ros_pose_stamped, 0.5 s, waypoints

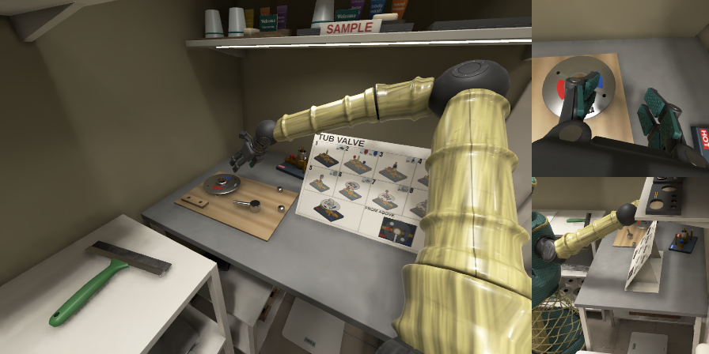R 846 -351 97, 65 16 -75, 16 -98 -8, 74. Base. Head -30 31. Camera 128 -47 495, 74 -43 -52, -51 -86 0
pose: {position: {x: 0.8456, y: -0.3514, z: 0.0969}, orientation: {x: -0.932, y: -0.063, z: -0.350, w: 0.064}}
gripper: {position: 0.0738}
base: {forward: 0.0000, left: 0.0000, turn_left: 0.000}
head: {pan: -0.530, tilt: 0.541}

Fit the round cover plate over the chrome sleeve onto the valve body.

pose: {position: {x: 0.8574, y: -0.2592, z: 0.0718}, orientation: {x: -0.852, y: -0.241, z: -0.446, w: 0.129}}
